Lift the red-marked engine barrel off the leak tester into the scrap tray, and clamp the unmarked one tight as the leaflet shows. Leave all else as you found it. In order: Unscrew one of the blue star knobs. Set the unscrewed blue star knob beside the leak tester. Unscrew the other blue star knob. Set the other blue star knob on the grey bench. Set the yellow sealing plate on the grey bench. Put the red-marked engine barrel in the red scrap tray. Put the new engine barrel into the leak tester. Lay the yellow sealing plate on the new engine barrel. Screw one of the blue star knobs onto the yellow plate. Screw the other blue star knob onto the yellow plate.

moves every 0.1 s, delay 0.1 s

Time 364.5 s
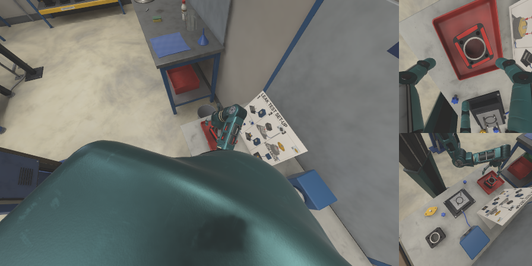C565 R529678339501600501590500456129t500428653i563536653m437536653e520638272

hold
R500499500
R500500500499500500500
hold
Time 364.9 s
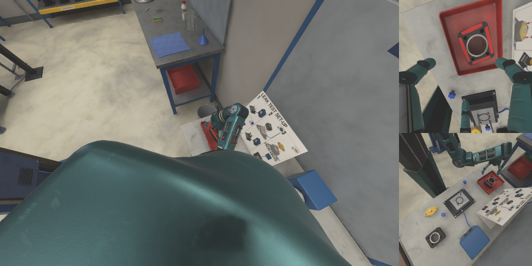C565 R528676338501600501591500460129t500428653i563536653m437536653e520638272

B497500498
B488500493
B475500486
B463501479
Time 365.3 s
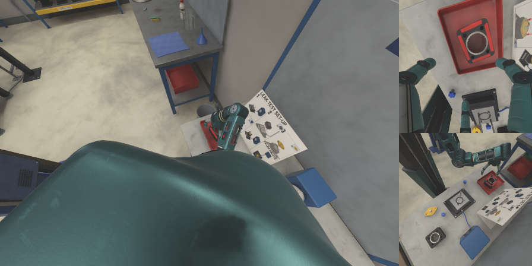C566 R528677337500600500591500460129t500428653i563536653m437536653e519637270

B453501473
B445501470
R499499498 B440501467
B438502464
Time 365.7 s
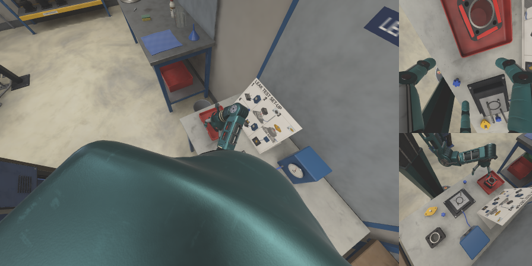C565 R528676338501600500591500460129t500428653i563536653m437536653e520638273

B440502463
B444502467
B451501472
B460501477
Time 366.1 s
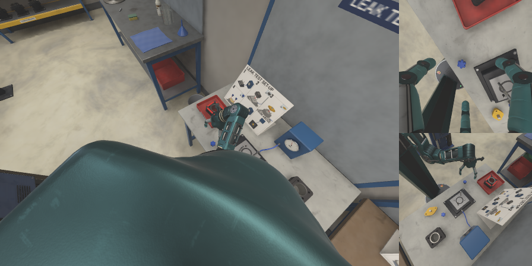C565 R528676339501600501591500460129t500428653i563536653m437536653e520638273

B471501482
B484500490
B496500496
B505500490
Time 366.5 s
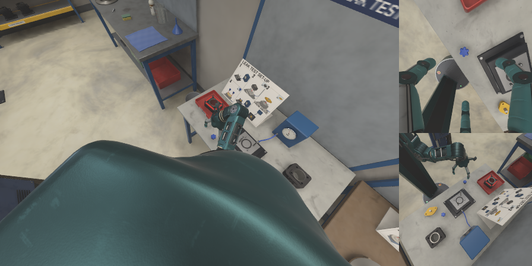C565 R529676339501600501591500460129t500428653i563536653m437536653e521638273

R501501503 B510500478
R501500501 B515500466
B519499455
R502500500 B523499445
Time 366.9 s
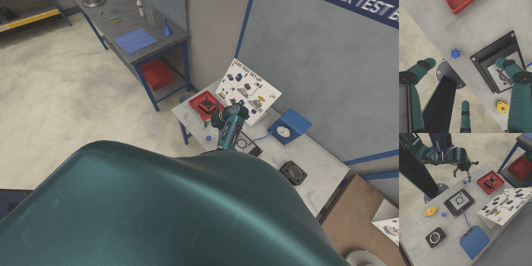C565 R528676338501600500591499460129t500428653i563536653m437536653e520638272

B527498438
B530498432
B532498428
R501500500 B534498425
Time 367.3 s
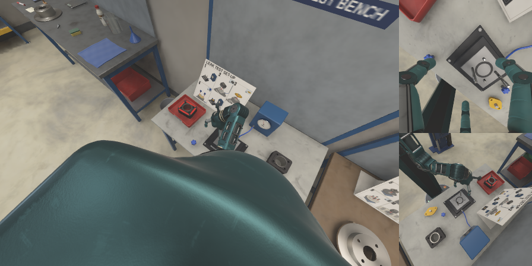C565 R529676338501600500591500460129t500428653i563536653m437536653e520638272

B535497422
B535497422
R501500499 B533497426
B531498430
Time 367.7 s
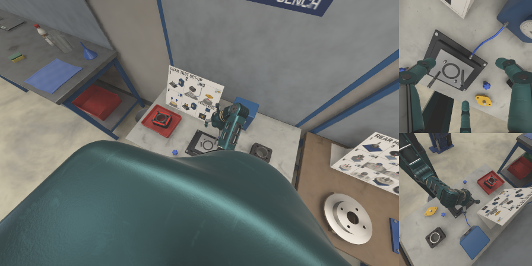C565 R529676338501600500591500460129t500428653i563536653m437536653e520637272

B529498435
B527498442
B523498450
B518499461
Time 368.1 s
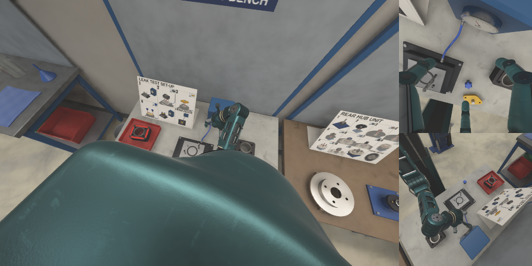C565 R529676338500600500591500460129t500428653i563536653m437536653e520638272

B513499472
R498499499 B508499482
R497499499 B504499492
hold
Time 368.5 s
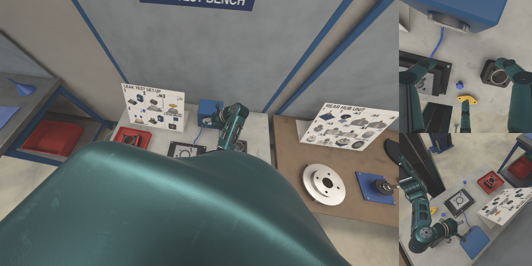C565 R528676338500600500591500460129t500428653i563536653m437536653e520638272

hold
hold
hold
R508506497500498500500t500495500i503502500m496502500 B500500500
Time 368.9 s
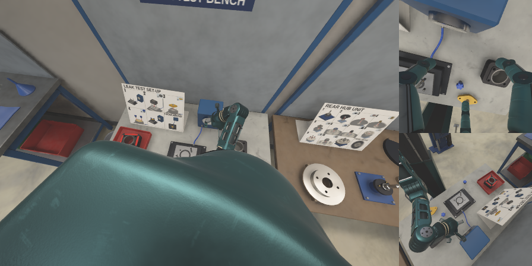C565 R528676338501600500591500460129t500428653i563536653m437536653e520638272

R517512492500497500500i504502500
R527520487500495500500
R535526485500492500500
R540529483500491500500
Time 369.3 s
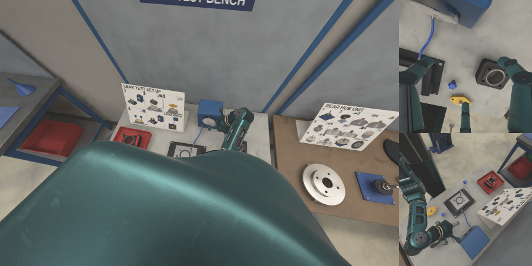C565 R539685333500600500594500467138t500423653i567539653m433539653e524638271

R542530482500492500500
R541529482500492499500
R537527483500492499500
R528520488500494499500
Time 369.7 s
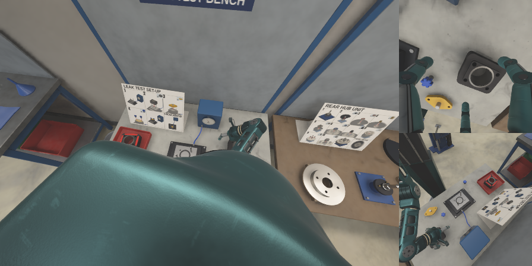C565 R557698325500600501598500479138t500423653i567539653m433539653e531635271

R519513492500496499500
R509506496
hold
hold
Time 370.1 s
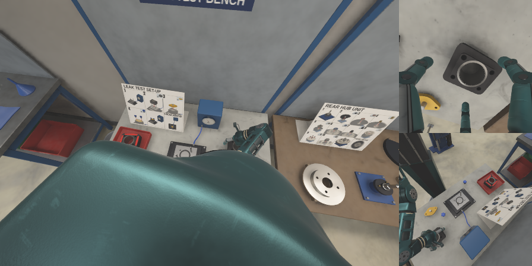C565 R562701323501600501599500483138t500423653i567539653m433539653e534634272

hold
R500500500
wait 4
R500501502
hold
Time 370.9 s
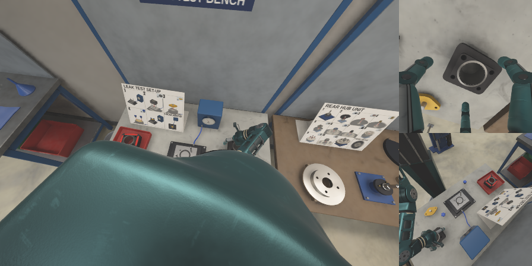C565 R562701323501600501598499483138t500423653i567539653m433539653e535634272

hold
hold
R499507502499499501500
R497515504
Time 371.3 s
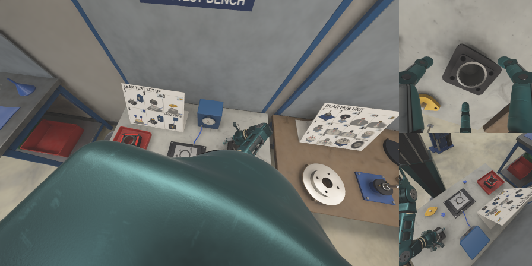C565 R562701324501600501598499483138t500423653i567539653m433539653e535634272

R498519504
R500519502
R500518500
R500516500
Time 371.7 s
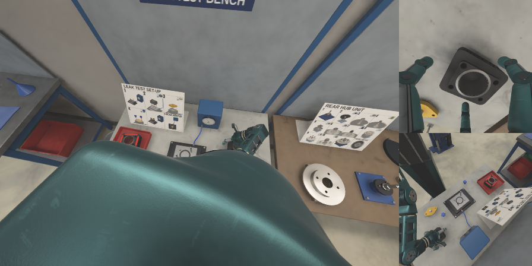C565 R561709325500600500599500484138t500423653i567539653m433539653e537632275

R500509500
hold
hold
Rt500504500i498499500m502499500
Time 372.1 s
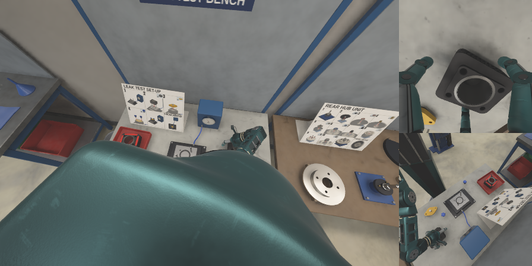C565 R561713325500600500599500484138t500423653i567539653m433539653e538631277

Rt500509500i493496500m507496500
Rt500512500i490494500m510494500
Ri490494500m510494500
Rt500506500i490494500m499500500
R500500501t500504500i501500500
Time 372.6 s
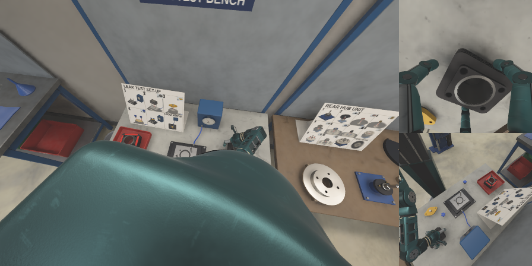C565 R561713325500600500599500484116t500435653i557533653m441534652e538631277

Rt500505500i501501500
Rt500506500
Rt500507500
Rt500506500
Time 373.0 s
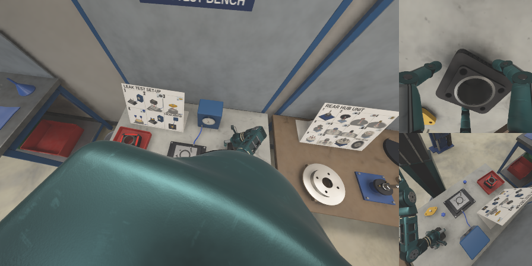C565 R561713325500600500599500484114t500442653i558533653m438536653e538631277

Rt500504500
Rt500503500
hold
Rt500502500
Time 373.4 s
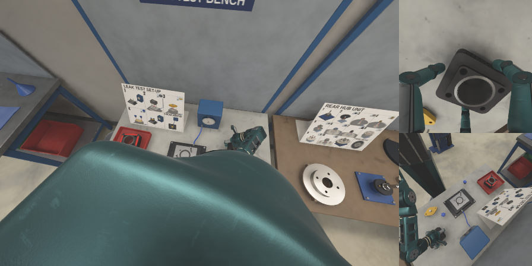C565 R561713325500600500599500484110t500448653i558533653m438536653e538631277

Rt500502500
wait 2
Rt500501500
hold
Rt500501500
Rt500494500i494496501m506496501
Rt500506499i478487500m523487501
Rt500495500i501500500m499500500
Rt500501500
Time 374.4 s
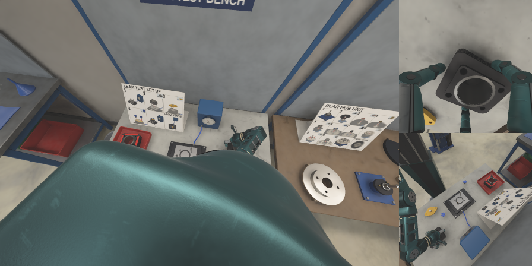C565 R561713325500600500599500484104t500451652i555532653m441534653e538631277

Rt500497500i491495500m509495501
Rt500515498i470483497m531482499
Rt500529493i453473488m548472491
Rt500529492i450471485m552470488
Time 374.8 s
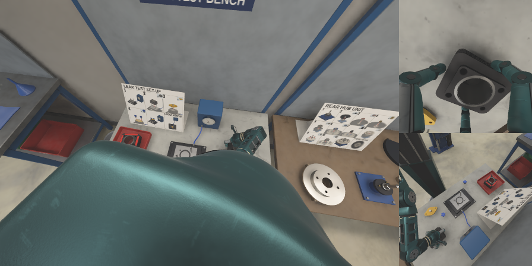C565 R561713325500600500599500484101t500453652i554531652m441534653e538631277

hold
R501497500t500524493i451472486
R502493499m551471489
R502488500i451472486
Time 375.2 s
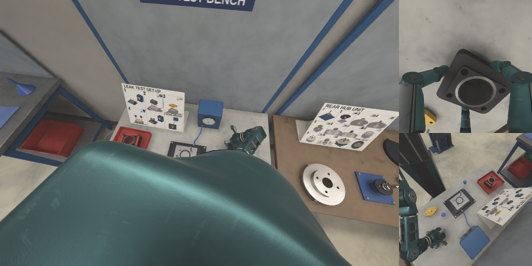C565 R561713325500600500599500483099t500456651i554531652m442533653e538631276

R502484500i451472486m551472488
R501480501
R500479501
R499478501
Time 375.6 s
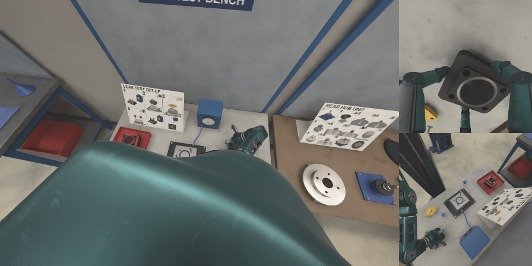C565 R561709324499600500599501484097t500459651i554531652m442533653e536632274

hold
R500492500
hold
hold
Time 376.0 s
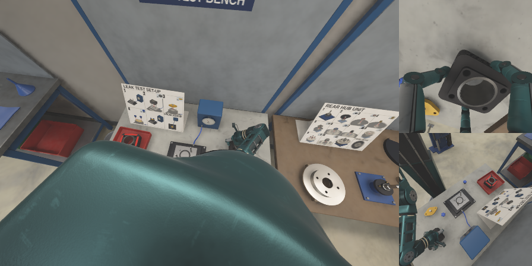C565 R561706324498600500599501484097t500459651i554531652m442533653e536633274

hold
R499486499500505498500
R500477499500511498500
R500468499500516498500
